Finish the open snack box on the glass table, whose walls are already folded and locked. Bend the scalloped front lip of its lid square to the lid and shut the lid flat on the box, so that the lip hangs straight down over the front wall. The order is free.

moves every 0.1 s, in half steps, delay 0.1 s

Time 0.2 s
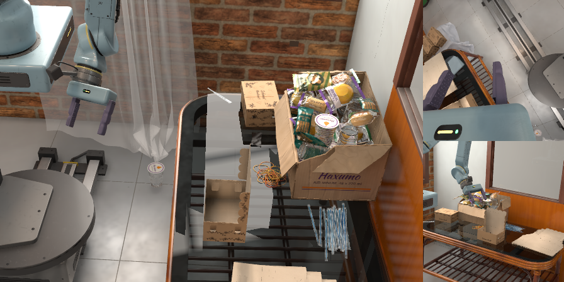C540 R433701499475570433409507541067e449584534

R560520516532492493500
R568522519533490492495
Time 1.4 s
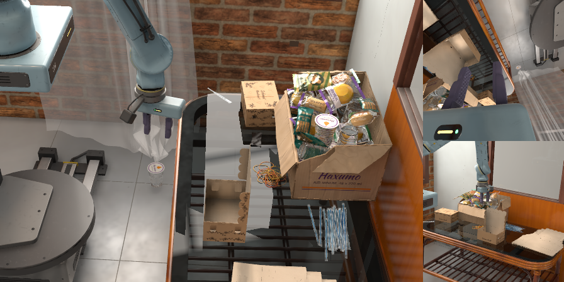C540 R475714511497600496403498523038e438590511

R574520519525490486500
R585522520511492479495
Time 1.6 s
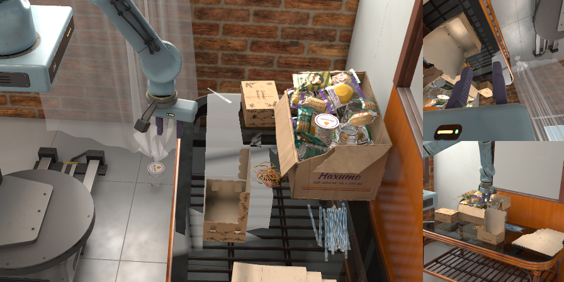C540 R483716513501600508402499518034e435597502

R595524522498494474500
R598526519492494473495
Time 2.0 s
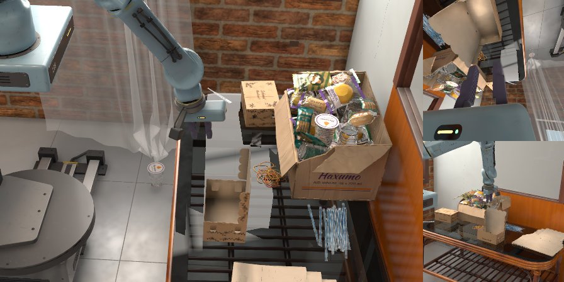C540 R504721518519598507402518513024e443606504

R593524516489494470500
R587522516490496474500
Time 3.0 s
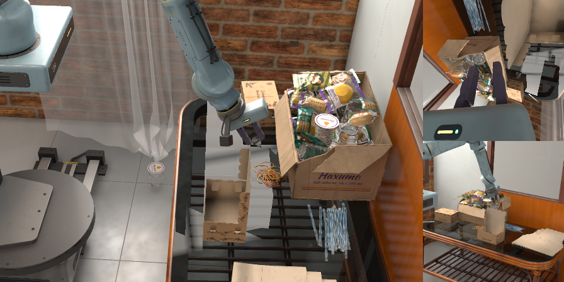C540 R535728523550587498413550503024e469614537

R512516484
R524532467500502500500
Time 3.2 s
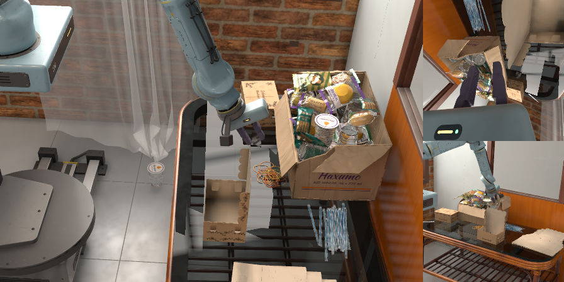C540 R535728523550587498413550502024e469614537

R529542466
R524544481
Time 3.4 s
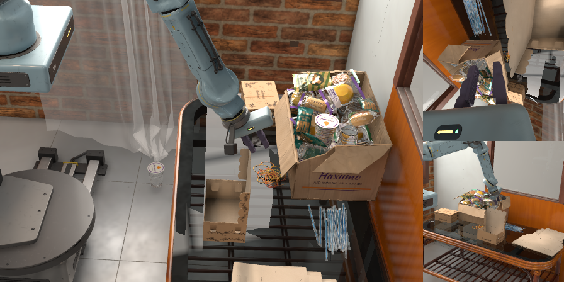C540 R538733519550587498413550503024e468619531

R506542495
R486538499e523518541
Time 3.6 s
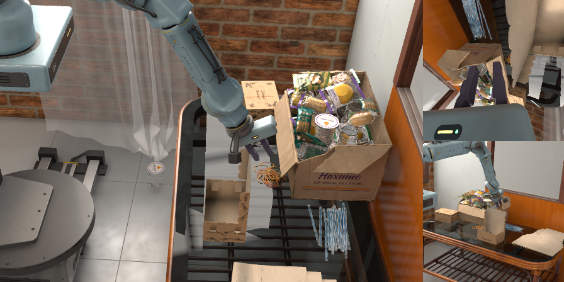C540 R540738518550587498413550503024e467626525

R466524504e528496564
R450512502e524484565
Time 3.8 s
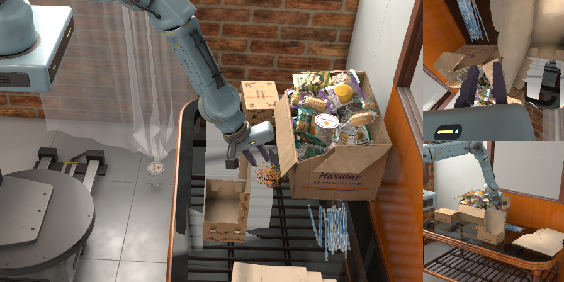C540 R538741518550587498413550503024e470628529

R436510501e517484555
R430520503e512496537
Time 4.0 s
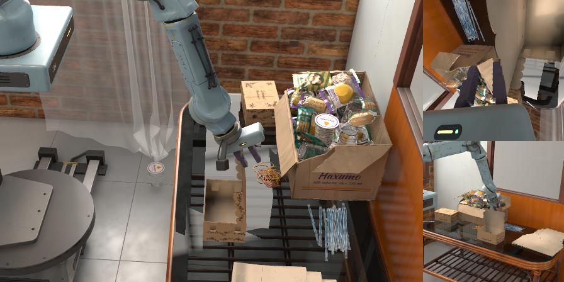C540 R532742518550586498414550503024e472627536

R432530502e510508526
R432538502e510522518
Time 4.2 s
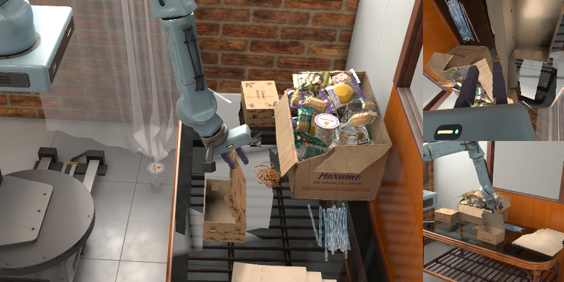C540 R524745518550586498414550503024e474626541

R438548502500500503500
R445554504501500504500
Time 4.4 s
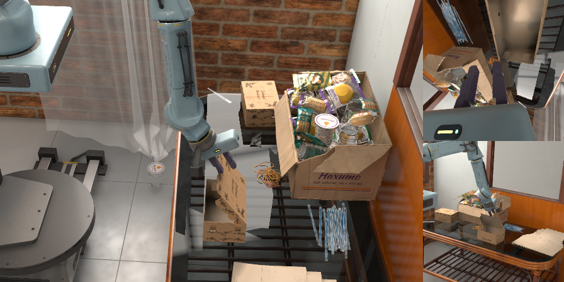C540 R517749519550587498413550503024e475628543

R459554502501500504500
R467548500500500506500
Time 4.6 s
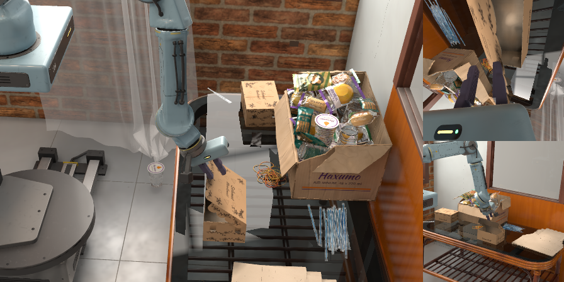C540 R511755519548587498413548503024e476632543

R482530500
hold
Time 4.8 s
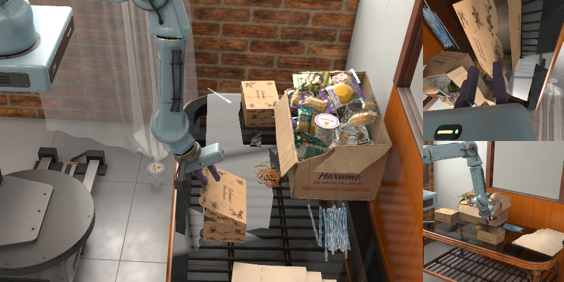C540 R508760519547588498412547503024e476637543

hold
hold
R490520501501502513500
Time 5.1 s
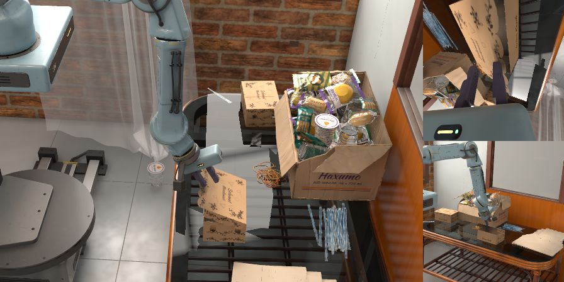C540 R508761519547588498412547503024e476638543

R480542502503502524500
R479552503503502530500
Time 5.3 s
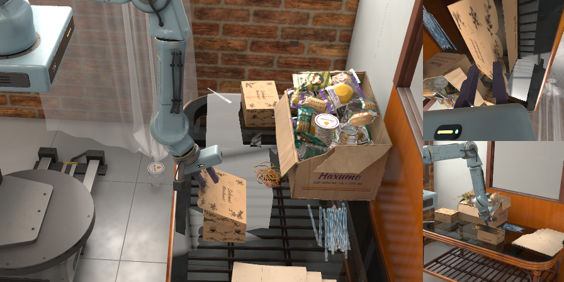C540 R507762519543590498410543504024e476638543

R486548502501500528500
R494538500499500517500
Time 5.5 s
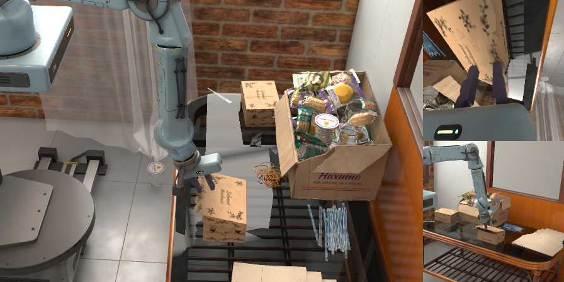C540 R505768519533594499406533505024e476642540

R500528497
R504522502
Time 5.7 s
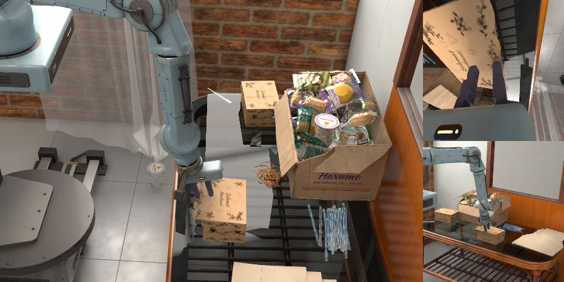C540 R504773519526597498404526505024e474645536

R506520500
R506512500502500496500
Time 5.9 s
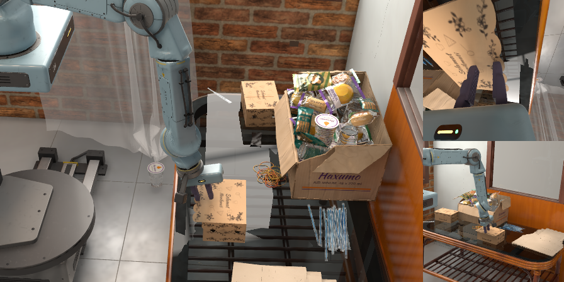C540 R504775519526597498404526505024e474648535

R501508501500500492500
R500508500500500482500
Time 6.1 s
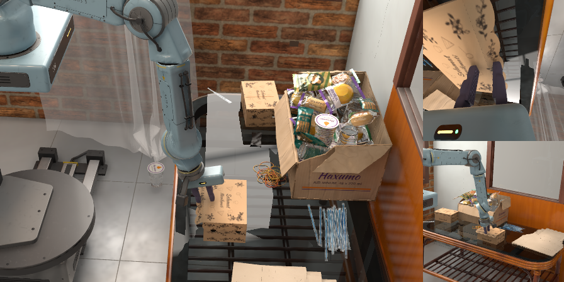C540 R505776519527596499404527505024e474649535

R503508500498500474500
R503508500497500470500
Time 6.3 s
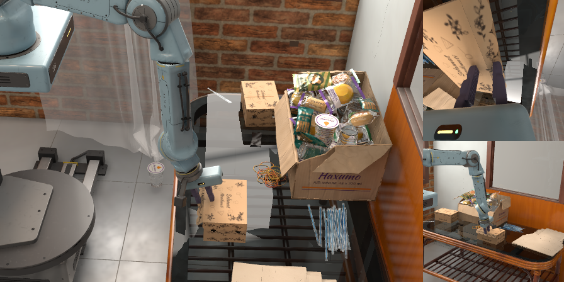C540 R505777519533594499406533505025e476651540

R503508500497500467500
R504508499497500467500
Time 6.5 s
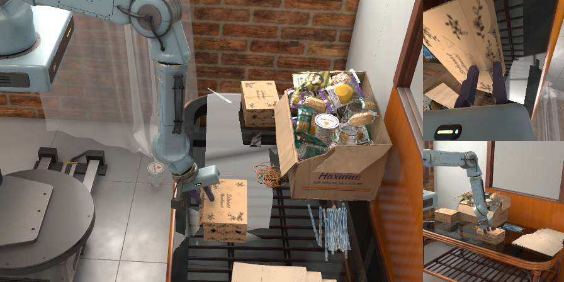C540 R506778519543590498410543505025e477654543

R503508497499500469500
R504508499499500469500
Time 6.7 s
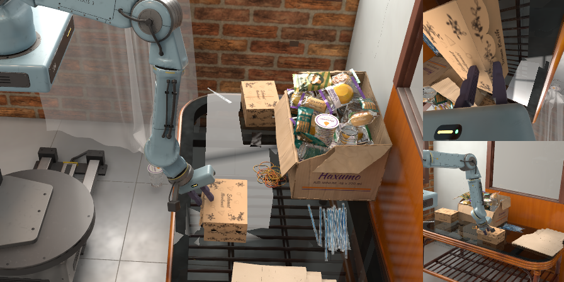C540 R506778519554584498416554504025e476657544

R504508499497500470500
R503504500498500483500
